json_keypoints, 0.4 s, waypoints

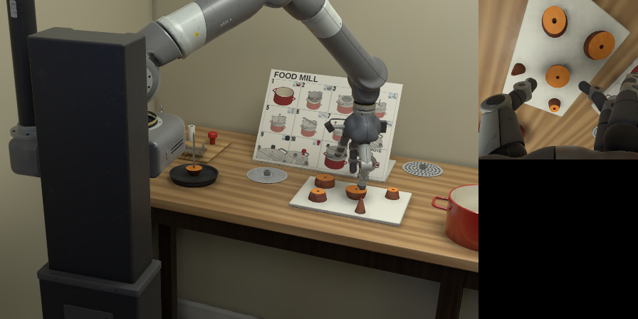R 535 -456 82, 2 1 -100, 94 34 2, 81, tips 0 -53 176, 30 122 159, 0 51 178, -30 124 157. Base. Camera -1211 -611 791, 90 25 -36, 28 -96 2
{"arm": {"points": [533.5, -456.6, 202.4, 488.0, -472.7, 81.5, 582.9, -438.4, 83.4], "thumb": [0.0, -53.5, 176.0], "index": [30.3, 122.1, 159.4], "middle": [0.0, 50.7, 178.3], "ring": [-30.3, 124.4, 157.0]}, "base": [0.0, 0.0, 0.000]}

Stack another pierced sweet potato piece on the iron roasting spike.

{"arm": {"points": [532.5, -455.3, 186.3, 491.8, -470.1, 65.5, 577.5, -439.0, 67.2], "thumb": [0.0, -48.5, 176.0], "index": [30.3, 124.8, 156.8], "middle": [0.0, 45.7, 178.3], "ring": [-30.3, 124.7, 156.8]}}
